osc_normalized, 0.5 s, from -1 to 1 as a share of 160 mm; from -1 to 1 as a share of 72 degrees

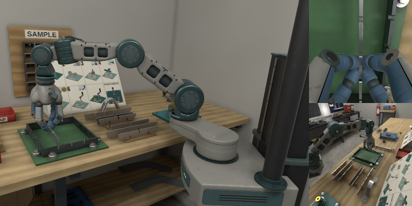R 670 -78 65, 1 0 -100, 99 -15 1, 5, tips 0 -12 156, 13 0 156, 0 12 156, -12 0 156. Base. Camera 314 793 440, -3 -96 -29, -100 2 6

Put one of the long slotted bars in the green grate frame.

[0.004, 0.000, -0.071, 0.000, 0.000, 0.000, 1.00, 0.000, 0.000, 0.000, 0.000, 0.000, 0.000, 0.000, 0.000, 0.000, 0.000, 0.000, 0.000, 0.000, 0.000, 0.000]
